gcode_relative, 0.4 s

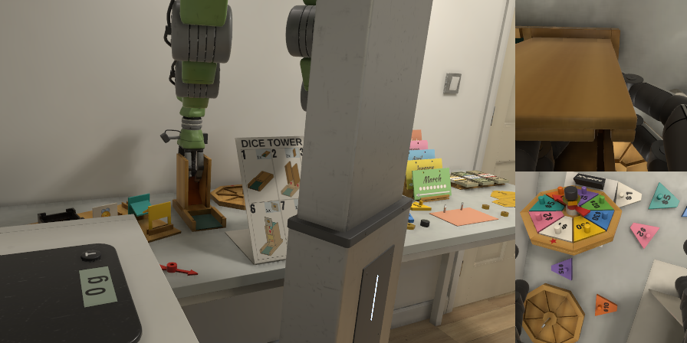R 174 -531 313, 9 -33 -94, -97 18 -16, 126, tips 18 -74 147, 18 74 147, -18 74 147, -18 -74 147. L 488 -161 94, 1 2 -100, 90 -44 0, 2, tips 19 8 147, 18 -9 147, -18 -9 147, -18 9 146. Base. Camera -418 687 460, 59 -77 -26, -78 -62 6

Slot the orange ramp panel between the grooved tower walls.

T2 G91 G1 X0.1 Y-0.1 Z0.6 A0.0 B0.0 C0.0 S13.9
T2 M100 (thumb) 0.0 8.7 0.4
T2 M100 (index) 0.0 -7.4 0.5
T2 M100 (middle) 0.0 -8.0 0.1
T2 M100 (ring) 0.0 7.5 0.3
